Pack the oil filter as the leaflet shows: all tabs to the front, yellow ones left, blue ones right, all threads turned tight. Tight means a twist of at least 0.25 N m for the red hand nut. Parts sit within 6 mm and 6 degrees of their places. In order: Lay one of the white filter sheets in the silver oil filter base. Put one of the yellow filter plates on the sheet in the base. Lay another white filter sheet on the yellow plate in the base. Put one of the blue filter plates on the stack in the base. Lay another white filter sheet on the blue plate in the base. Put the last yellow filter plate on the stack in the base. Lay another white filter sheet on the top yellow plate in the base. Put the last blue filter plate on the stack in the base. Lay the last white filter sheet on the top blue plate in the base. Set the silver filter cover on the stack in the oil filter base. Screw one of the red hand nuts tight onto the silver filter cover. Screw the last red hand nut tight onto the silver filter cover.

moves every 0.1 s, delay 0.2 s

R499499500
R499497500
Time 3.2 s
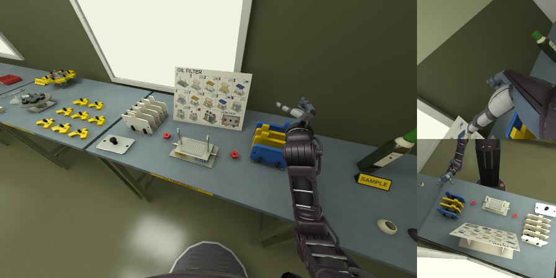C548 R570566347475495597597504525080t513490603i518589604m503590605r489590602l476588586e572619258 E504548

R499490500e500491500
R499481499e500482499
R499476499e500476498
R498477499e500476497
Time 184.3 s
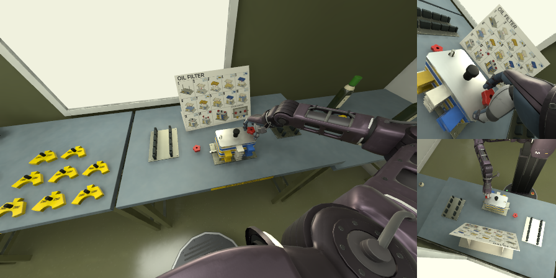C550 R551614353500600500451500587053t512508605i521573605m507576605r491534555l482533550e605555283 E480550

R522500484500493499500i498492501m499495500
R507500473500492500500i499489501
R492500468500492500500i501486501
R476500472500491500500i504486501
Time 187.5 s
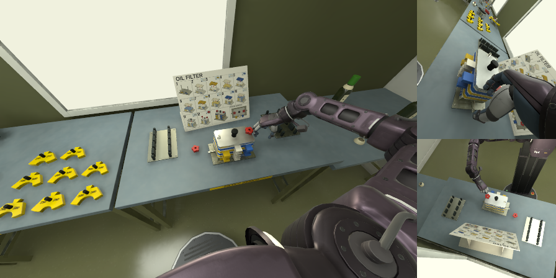C550 R557615347499600501403499524044t512508605i520567605m506563604r491534555l482533550e603555285 E480550

R482501532500492499500m500504500
R490500525500495500500
R493500511500495500500m499498500
R495499500500483500500
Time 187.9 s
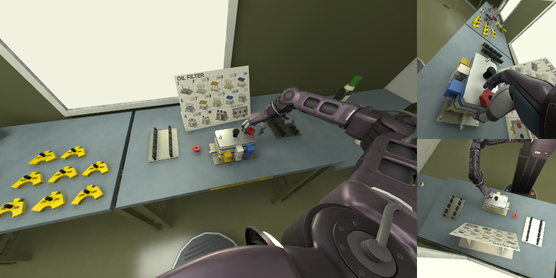C550 R550615355500600500401500514050t512508605i520570605m506573605r491534555l482533550e597556295 E480550

R497499498501471500500m500498500
R498499499500475500500
R499500500500488500500m500499500
hold
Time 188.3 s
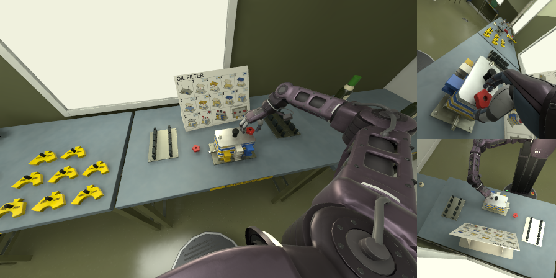C550 R548615356500600500401500486049t512508605i520570605m505571605r491534555l482533550e592558301 E480550

hold
hold
R499499499
Rt500503500i500495500m500495500
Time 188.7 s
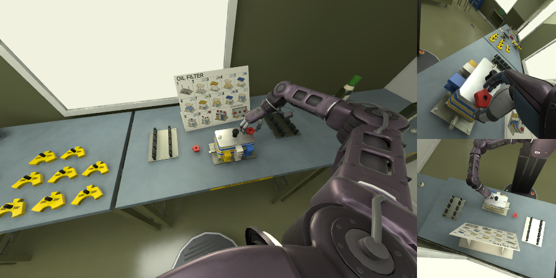C550 R548615356500600500401500484049t512508605i520570605m505570605r491534555l482533550e591558301 E480550

hold
Rt500504500i500495500m500495500
Rt500504500i500495500m500495500
Rt500504500i500495500m500495500
Rt500504500m500495500
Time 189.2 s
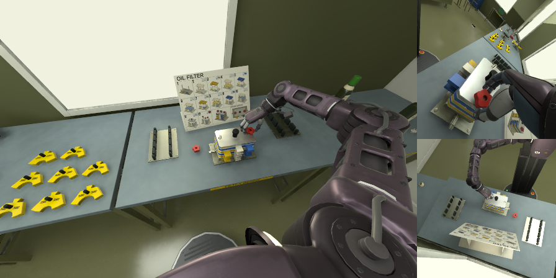C550 R548615356500600500401500484041t512511605i520565605m505565605r491534555l482533550e591558301 E480550

Rt500504500i500501500m500499500
Rt501509499i500496500m500496499
Rt502526493i499488497m500488496r500500498l500500498
Rt504539484i498479494m499480492l501500498
R499499499500502500500t505541481i497478493m499479491r500500497
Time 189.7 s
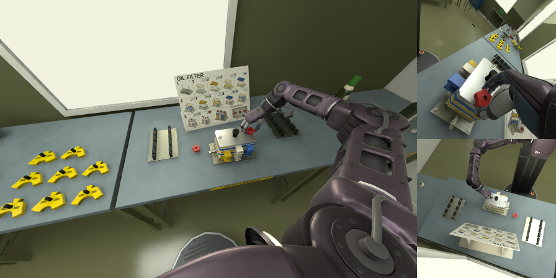C550 R548615356500600500401500484034t512515605i520562605m505562605r491534555l482533550e591558301 E480550

R499499498500511500500t505542480i497476492m499477490l501501498
R499499498500522500500r500500498e514494486
R498499499500530500500r500500498l500500498
R499499500501532500500r500500498l500500498
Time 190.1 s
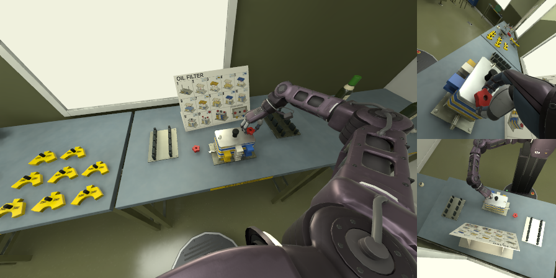C550 R548615355500600500400500497031t509517604i520561605m503560605r491534552l482534547e593557299 E480550

R499499500501532500500
R499499500500532500500t513542480r500500498l500501498
R500499501500532500500
R500499501500530500500
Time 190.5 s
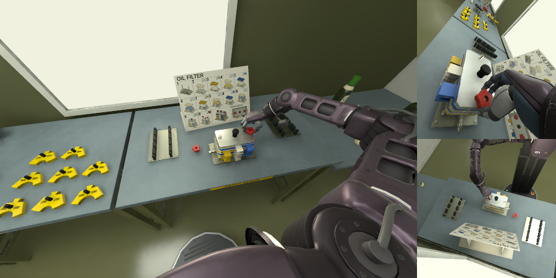C550 R548615355500600500408500538030t505517604i521559605m503560605r492534550l482534545e599555292 E480550

R500499500500524500500t515542480r500501498l500501498
R500499500500517500500
R500499500500513500500t517542479
R500499500500512499500
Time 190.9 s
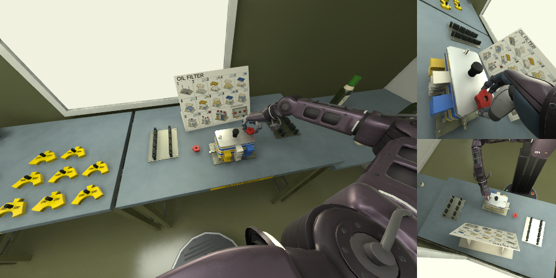C550 R548615355500600500424500565030t505517604i521559605m503560605r492534548l482535543e602555288 E480550

R500499500500512499500r500501499
R500499500500512499500
R500499500500512500500t518542479i496478492
R499500499500500500500
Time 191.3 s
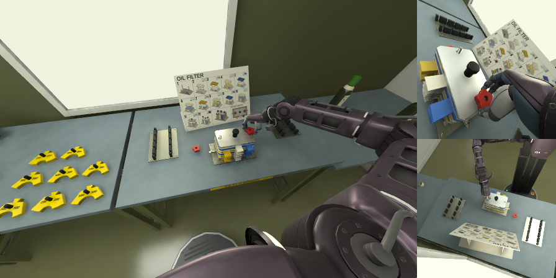C550 R548615355500600500434500575030t505517604i521559605m503560605r492535547l482535542e603555287 E480550

hold
Rt519543479i496477492r500501500
R499499499
hold
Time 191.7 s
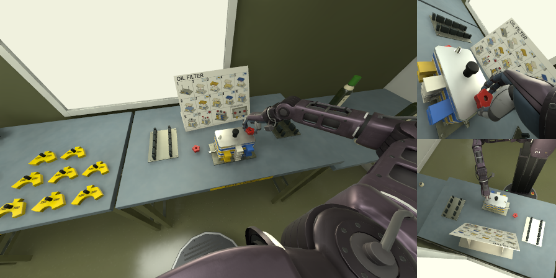C550 R548615355500600500433500574030t507517604i522559605m503560605r492536547l482535542e602555287 E480550

Rt517541481i496478492m501480492
Rt509520495i497490497m501491497
Rt500499500i500501500m500501500
Rt500497500i500503500m500502500
Rt501496500i500504500m499504500
Rt503495500i499506500m500505500r500500501l500500501
Rt505497500i499503500m501505500r500500503l501498504
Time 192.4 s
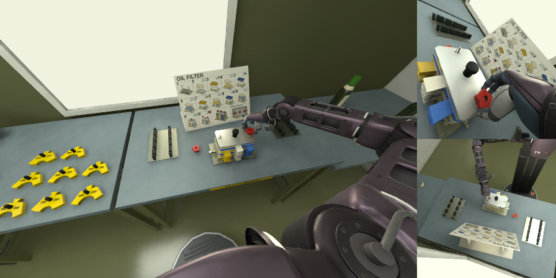C550 R548615355500600500433500575035t506514604i522562605m503562605r492536547l482535542e602555287 E480550

Rt504501500i499500500m502501500r500499504l500499503
Rt503503500m502498500r500498506l501498505
Ri499499500r500499503
Rr500500503l500499503
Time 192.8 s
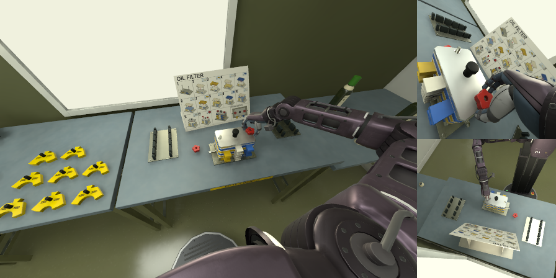C550 R548615355500600500434500575042t511512604i521565605m504567605r492536550l482534545e602555287 E480550

Rr500500502
Rt501494500i500506500m500506500l500500501
Rl501500501
Rr500499501
Rt500498500l500500501
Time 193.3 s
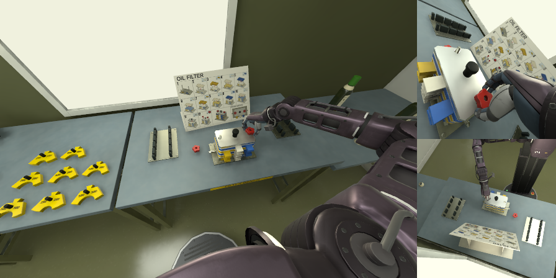C550 R548615355500600500434500575043t512511604i520567605m505567605r492534554l482533549e602555287 E480550

R499498499
R499495499
R497490500500499500500
R492483501500498499500
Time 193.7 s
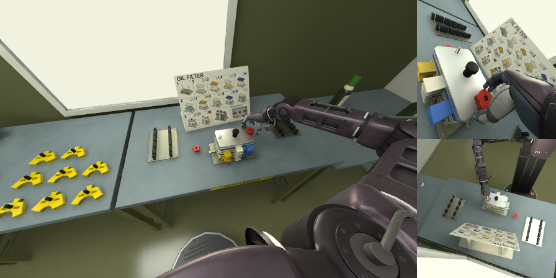C550 R548615355500600500434500575050t512507604i520570605m505570605r492534555l482533550e603555287 E480550

R482479503499495499500
R468479505498492498500
R454483507497488498500
R443489507497485498500
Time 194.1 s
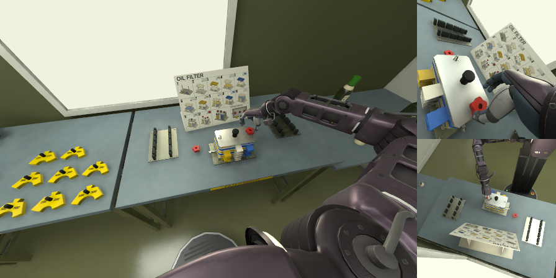C550 R542608357501600499430502571050t512507604i520570605m505570605r492534555l482533550e600554291 E480550

R438495507497483498500
R438503504498483498500e461499537
R437509501499482499500e459500534
R439516497501481500500
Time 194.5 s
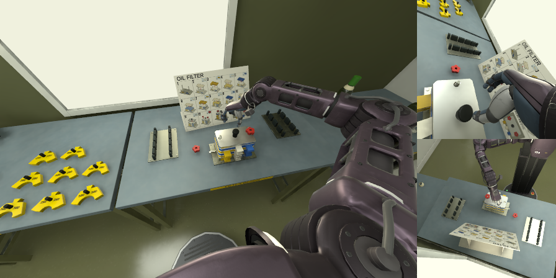C550 R520605359505600496416507554050t512507604i520570605m505570605r492534555l482533550e587554305 E480550

R443523493501481501500
R448531490501481502500
R454537488501482503500
R462542486502482504500
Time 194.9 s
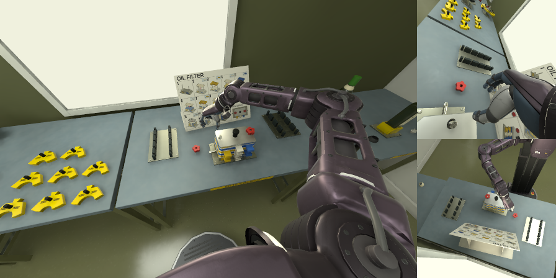C550 R499614358505600497405506532050t512507604i520570605m505570605r492534555l482533550e572557315 E480550

R472542486502485504500
R482534489501489503500
R490523492501493502500e490514501
R496511495e497504500
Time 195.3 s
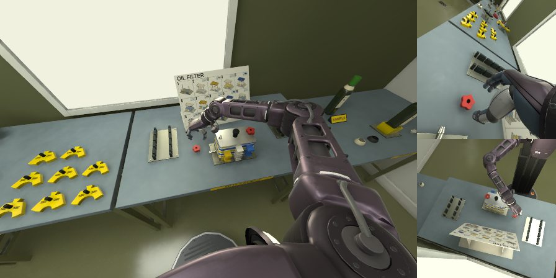C550 R487629353501600499401501511050t512508604i520570605m505570605r492534555l482533550e562567318 E480550

R499504497
R499500498
R499499499500500500500
hold
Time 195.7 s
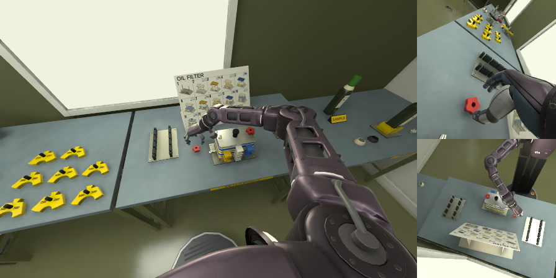C550 R485633352500600500400500508050t512508604i520570605m505570605r492534555l482533550e561569318 E480550

R500499499
hold
R500503499500499500500
R500508499500498500500
R500516499500496500500
R501522500500495500500
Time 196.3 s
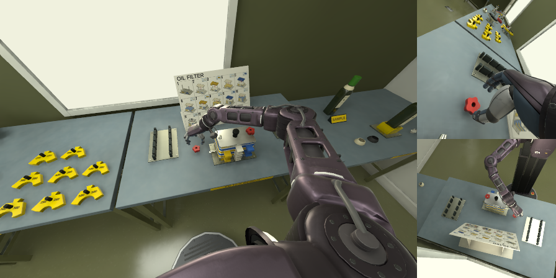C550 R486633352500600500400500508050t512508604i520570605m505570605r492534555l482533550e561570318 E480550

R501525500500495500500
R500523500
R499518500
R499512499
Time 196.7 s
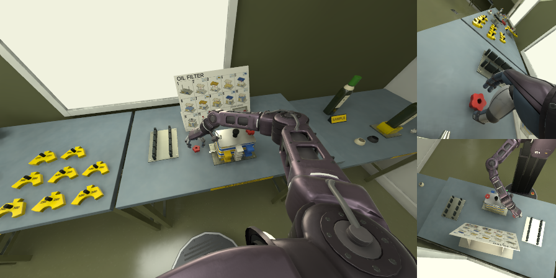C550 R486642353500600500400500502050t512508604i520570605m505570605r492534555l482533550e558576317 E480550

R500506499
R500502499500499500500
R500500499
hold
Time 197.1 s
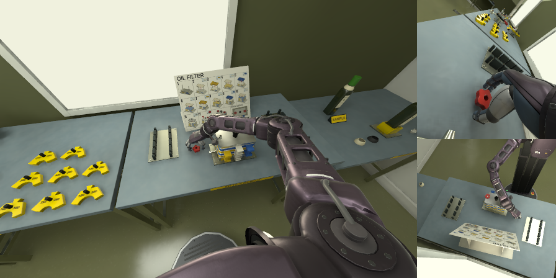C550 R486646353500600500400500501050t512508604i520570605m505570605r492534555l482533550e557578317 E480550

hold
Rt500506500i500495500m500495500
hold
Rt500506500i500495500m500495500
Rt500505500i500495500m500495500
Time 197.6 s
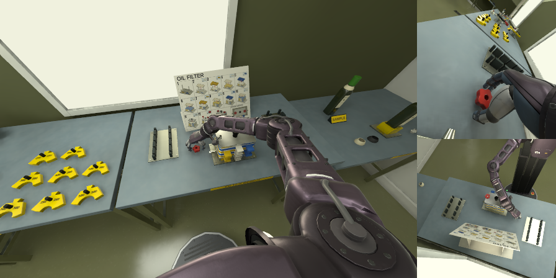C550 R486646353500600500400500500046t512510604i520568605m505568605r492534555l482533550e557578317 E480550

Ri500495500m500495500
Rt500504500i500495500m500495500
Rt500502500i500499500m500499500
Rt502520496i499492498m500492497r500500499l500501499
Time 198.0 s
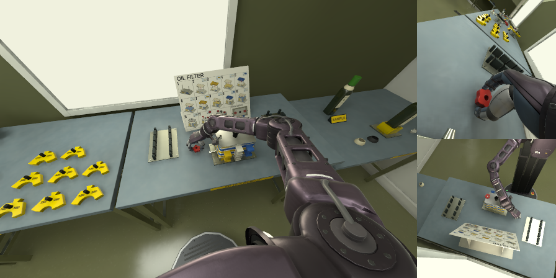C550 R486646353500600500400500500036t512514604i520563605m505563605r492534555l482533550e557578317 E480550

Rt504535488i498484496m500484494r500500497l501500498
Rt505542481i498479493m500480491
R499498499t504540482l501500498
R499494499t504541481i497477493m499477491r500500498l501500498
